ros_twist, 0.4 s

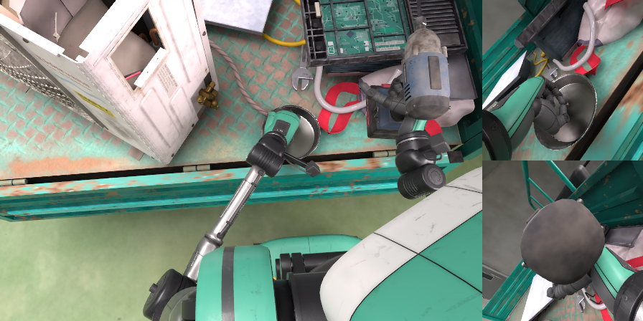R 470 -95 953, 82 56 -7, 57 -82 0, 66, tips 17 -7 123, 15 104 124, 6 44 76, -9 36 73, -21 34 72. L 462 72 677, 17 -9 -98, -89 42 -19, 0, tips 18 -37 106, 19 -51 108, 6 -44 64, -10 -42 57, -22 -42 52. Camera 112 175 1632, 29 3 -96, -7 -100 -5

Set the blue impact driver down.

right_twist: {linear: {x: 0.000, y: 0.000, z: 0.000}, angular: {x: 0.00, y: 0.00, z: 0.00}}
right_gripper: {position: 0.067}
right_thumb: {thumb_x: 0.000, thumb_y: 0.000, thumb_z: 0.000}
right_index: {index_x: 0.000, index_y: 0.000, index_z: 0.000}
right_middle: {middle_x: 0.000, middle_y: 0.000, middle_z: 0.000}
right_ring: {ring_x: 0.000, ring_y: 0.000, ring_z: 0.000}
right_little: {little_x: 0.000, little_y: 0.000, little_z: 0.000}
left_twist: {linear: {x: 0.000, y: 0.000, z: 0.000}, angular: {x: 0.00, y: 0.00, z: 0.00}}
left_gripper: {position: 0.013}
left_thumb: {thumb_x: -0.003, thumb_y: 0.026, thumb_z: 0.002}
left_index: {index_x: -0.006, index_y: -0.038, index_z: 0.000}
left_middle: {middle_x: 0.000, middle_y: 0.000, middle_z: 0.010}
left_ring: {ring_x: 0.000, ring_y: 0.003, ring_z: 0.011}
left_little: {little_x: 0.001, little_y: 0.005, little_z: 0.006}
